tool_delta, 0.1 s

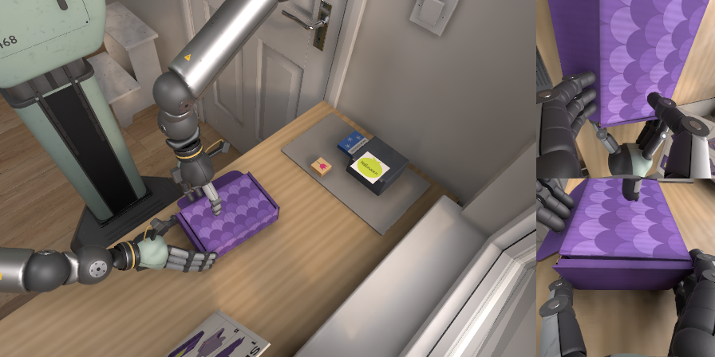R -146 797 355, 72 50 48, 61 -13 -78, 126, tips 0 -77 144, 23 81 142, 0 77 145, -23 72 148. L -110 736 426, 18 96 -23, 60 -29 -75, 67, tips 0 38 145, 23 -46 147, 0 -47 147, -23 -47 147. Base. Camera 1608, 4 83 56, 100 -5 0

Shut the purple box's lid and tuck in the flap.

R501497501501500499495t500513505i500496502m500486505r500487504 L500507491505500499468t500479495i500516498m500517498r500518498 B500500500
